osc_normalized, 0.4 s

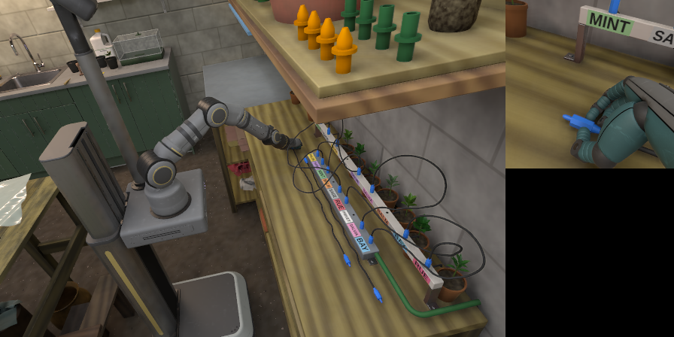R 593 326 1, 5 55 -83, 100 -8 0, 4, tips 14 26 91, 15 49 92, 6 36 63. Base. Camera 316 -849 814, 5 80 -60, 98 -16 -13

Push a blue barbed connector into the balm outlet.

[-0.036, -0.043, 0.201, -0.111, -0.074, 0.072, 1.00, 0.015, 0.122, -0.068, 0.028, -0.104, -0.077, 0.000, 0.000, -0.030, 0.000, 0.000, 0.000]
